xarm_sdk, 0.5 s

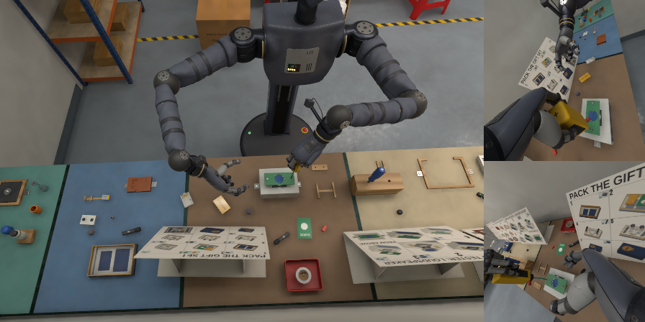R 560 -255 1052, -41 83 -38, 87 23 -44, 76, tips 15 2 124, 24 92 126, 6 92 125, -10 40 66, -22 39 59. L 518 -51 1067, -4 0 -100, -58 82 2, 36, tips 18 -20 124, 24 -72 126, 6 -70 125, -10 -43 56, -22 -42 51. Base. Camera 934 -242 1961, -43 -1 -91, 4 100 -3
right.set_servo_cartesian([559.8, -254.8, 1052.4, -130.8, -54.0, 61.6])
right.set_gripper_position(670)
right.move_thumb(14.7, 1.6, 124.3)
right.move_index(23.9, 92.2, 125.6)
right.move_middle(6.4, 92.3, 125.0)
right.move_ring(-10.0, 40.1, 65.8)
right.move_little(-21.5, 39.4, 59.0)
left.set_servo_cartesian([517.8, -51.1, 1067.5, 178.7, -1.9, -144.8])
left.set_gripper_position(317)
left.move_thumb(18.0, -20.3, 124.5)
left.move_index(24.0, -71.9, 126.1)
left.move_middle(6.4, -70.2, 125.5)
left.move_ring(-10.2, -43.3, 55.8)
left.move_little(-22.2, -42.2, 50.6)
base.move(0.0, 0.0, 0.0)

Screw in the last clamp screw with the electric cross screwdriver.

right.set_servo_cartesian([559.5, -255.0, 1052.5, -130.8, -54.0, 61.6])
right.move_thumb(14.8, 0.8, 124.4)
right.move_index(23.9, 91.9, 125.3)
right.move_middle(6.4, 92.0, 124.8)
right.move_ring(-10.0, 40.1, 65.9)
right.move_little(-21.3, 39.4, 59.0)
left.set_servo_cartesian([517.4, -50.6, 1057.7, 178.6, -1.9, -144.8])
left.set_gripper_position(185)
left.move_thumb(20.7, -55.5, 111.8)
left.move_index(21.8, -51.4, 120.5)
left.move_middle(5.5, -52.7, 118.6)
left.move_ring(-10.4, -43.2, 55.4)
left.move_little(-21.8, -42.2, 50.7)
